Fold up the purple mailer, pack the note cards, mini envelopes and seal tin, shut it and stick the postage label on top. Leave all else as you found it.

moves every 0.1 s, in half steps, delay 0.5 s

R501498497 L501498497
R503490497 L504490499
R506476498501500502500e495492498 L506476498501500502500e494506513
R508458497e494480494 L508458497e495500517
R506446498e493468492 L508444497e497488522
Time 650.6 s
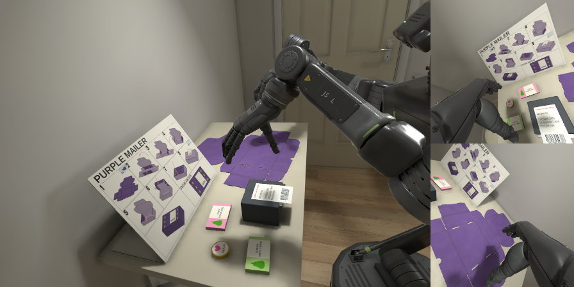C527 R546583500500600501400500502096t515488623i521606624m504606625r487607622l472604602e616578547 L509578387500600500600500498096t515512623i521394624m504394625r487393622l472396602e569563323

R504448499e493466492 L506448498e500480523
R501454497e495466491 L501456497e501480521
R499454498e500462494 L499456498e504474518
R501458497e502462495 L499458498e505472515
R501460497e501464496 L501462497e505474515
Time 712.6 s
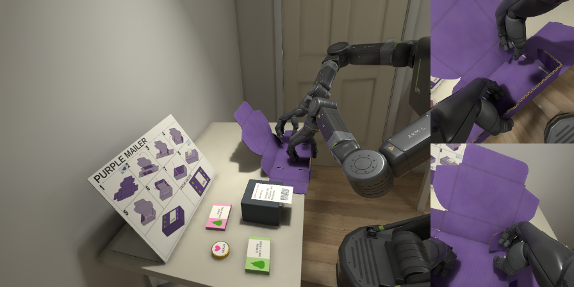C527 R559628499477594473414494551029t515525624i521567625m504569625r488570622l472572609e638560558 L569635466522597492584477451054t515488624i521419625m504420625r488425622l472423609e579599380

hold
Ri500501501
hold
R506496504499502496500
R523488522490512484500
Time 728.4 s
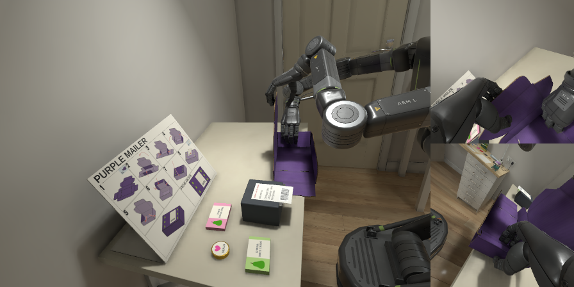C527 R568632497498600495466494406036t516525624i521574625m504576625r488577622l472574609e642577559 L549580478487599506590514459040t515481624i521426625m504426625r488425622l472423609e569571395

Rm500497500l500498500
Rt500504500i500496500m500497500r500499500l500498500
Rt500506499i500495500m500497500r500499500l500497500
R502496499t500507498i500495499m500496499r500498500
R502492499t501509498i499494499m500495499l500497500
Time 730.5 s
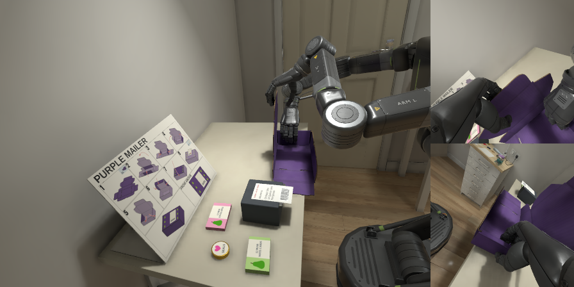C527 R568632500501600500466500406016t516534623i521564625m504566624r488568621l472564609e642575559 L549580478487599506590514459040t515481624i521426625m504426625r488425622l472423609e569571395

R502496499
Rt501522491i499486496m501493498l500498500
hold
Rt501518492i499487495m501494498r500498500l500497500
Rt501519492i500485495m500493498
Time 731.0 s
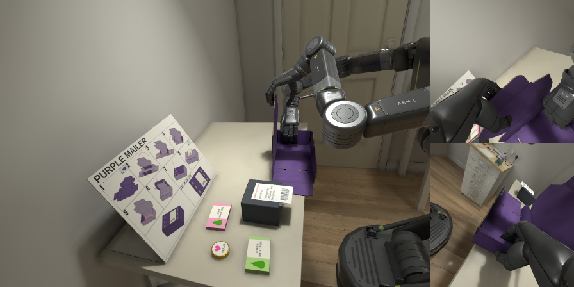C527 R568631500501600500466500406010t516538622i521562624m504563624r488566621l472564609e641575559 L549580478487599506590514459040t515481624i521426625m504426625r488425622l472423609e569571395

Rt500516493i500487495l500497500 L492494501
R499500498t500515494i500489496m500495498l500497499 L471488508
R497502499t500514494i499490496m500496498l500497499 L464472513
R497502499501498502500t499513495i499491497m500496499e492492496 L476446509
R499500498t499512495e495494498 L508438497
R499498496 L550452480e497468492
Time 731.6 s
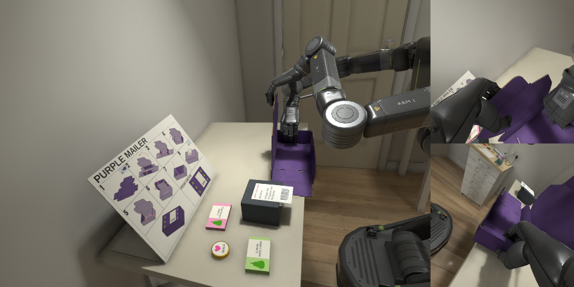C527 R568631500501600500466500406004t516541622i522559625m504561624r488563621l472563609e642575559 L549580478487599506590514459040t515481624i521426625m504426625r488425622l472423609e569571395

R499500496500498500500l501499500 L583486470t500499500r500502500l500502500e495466470
R497500497t499512496 L592514471501502504500t501493500i500503500m500501500e496460459
R499502496500498500500t498512496 L587542481504502505500t500499500i500501500m500500501l500501500e497462463
R497502497 L577568496505504507500t500492499i500504500m500502500e500484481
R497500499500498500500 L570586506505504509500t500502500i500499500m500501500e501516502
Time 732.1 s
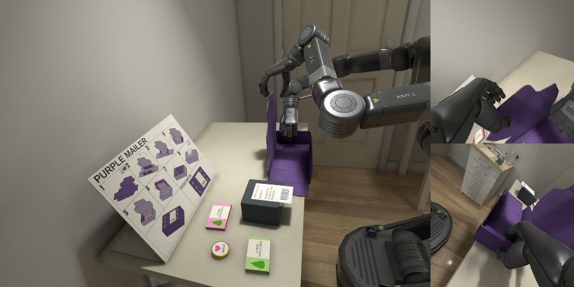C527 R568632500500600500467500406005t516540622i521559625m504560625r488563621l472561608e641574558 L548570479487599506590514459040t515481624i521426625m504426625r488425622l472423609e568564397

R497500499 L568594512506504511500
R499500498500498500500 L568596512506504511500t500504501i500498500
R499502498 L564594513506504511500
L554588519507504512500
L534584530507502514500e511546543
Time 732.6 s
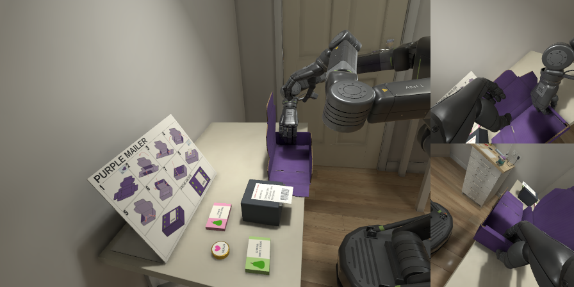C527 R566633499500600500469500405005t516540623i521559625m504560625r488563621l472561609e640575557 L568582476481598509588521457032t515475624i521429625m504427625r488427622l472425609e567559391

Rm501495498l500499500 L519582542507500514500
L505578549508498516500
L500568540507498512500e522556532
R501498497500498500500 L499556522e516544514
L501542504501500504500
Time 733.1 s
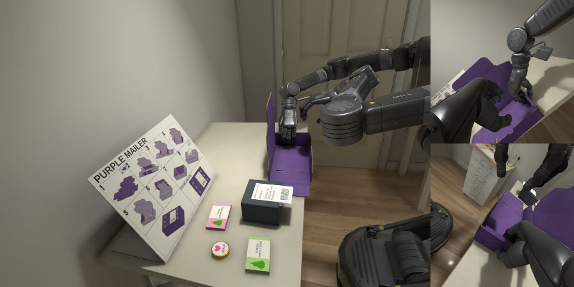C527 R566634499500600500470500405005t516540623i521559625m504560625r488563621l473561609e639575557 L582606482471594516584533456037t515479625i521427625m504427625r488427622l472425609e570573400

L501528497501500502500
L501522497
L501522497
L499526496
Li501503501
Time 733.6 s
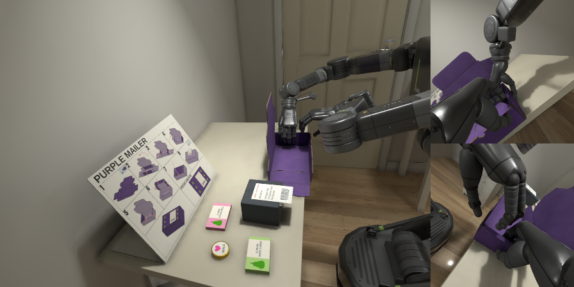C527 R566634500500600500470500404005t516540623i521559625m505560625r488563621l472560609e639575557 L582622491463591519581542459037t515479625i521427625m504427625r488427622l472425609e573583407

hold
Li502505501
hold
Li501506500
Li501506500
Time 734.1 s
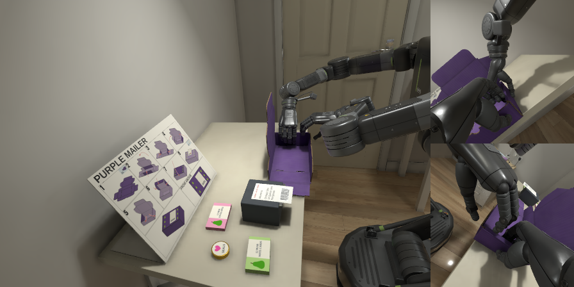C527 R566634499500600500470500404005t515540623i521559625m505560625r488563621l472560609e639576556 L583624490460589521580545460038t515479625i520424625m504427625r488427622l472425609e574586407

Li501507500
L495514498
L496494499i500508500
L495472491495500491500t500496500i500506500m500504500r500504500l500504500e491476493
L491454469495500487500t500495500i499507499m500505500r500505500l500505500
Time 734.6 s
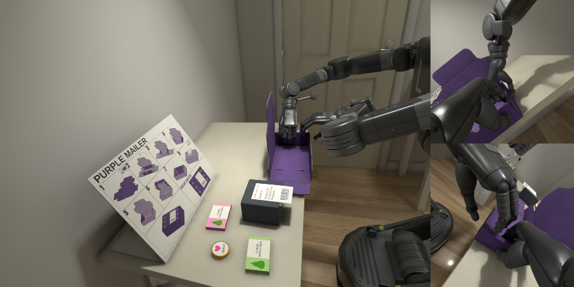C527 R566634499500600500470500404005t515539623i521559625m505560625r488563621l472560609e639576556 L583624490460589522579546460038t515479625i521424626m504427625r488427622l472425609e574586407

R505498502 L485448442495498481500t500495500r500505500
R514498510503502501500 L478454415494498470500t500496499i500504499m500500499l500503500
R521500518 L472460399494496466500t499500500i500500501m500501500r500501500l500501500e484468380
R525500523500502500500 L471472396495496468500t500497499i500501500l500501500e495468374
R526502525499504498500 L470486398498494471500t501491498i500503499m500503500e508476369
R527502527 L467502397499492473500t500500501i500499500m500501500
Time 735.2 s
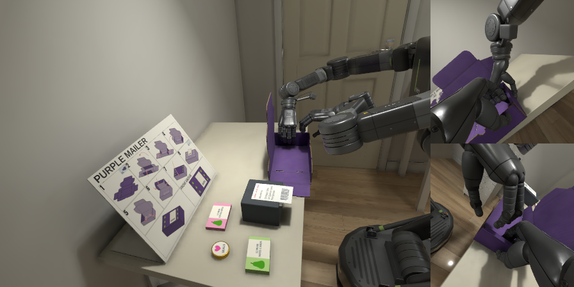C527 R566634500500600499471500404005t515539623i521559625m505560625r488563621l472560609e639575556 L581620488464591519582541459031t515476625i521431626m504430625r488430622l472428609e573583404

R523502523500502500500 L467514397502492476500t500502501i500498500
R516502514 L465524398503490478500
L469524409504490482500
L483514447
R503502501 L496504482
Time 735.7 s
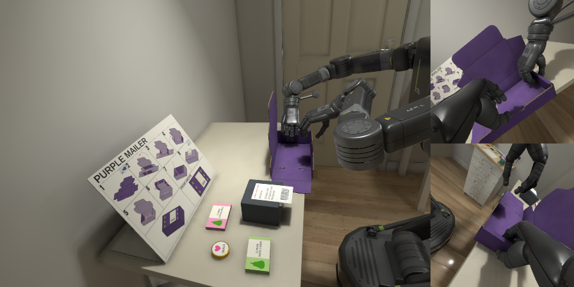C527 R571634505500600500468500405005t515540623i521559625m505560625r488563621l472560609e645575561 L574612461492599515591513462019t516469623i521436625m504433625r488432622l472430609e572575367

hold
L501498502
R503498501
hold
hold
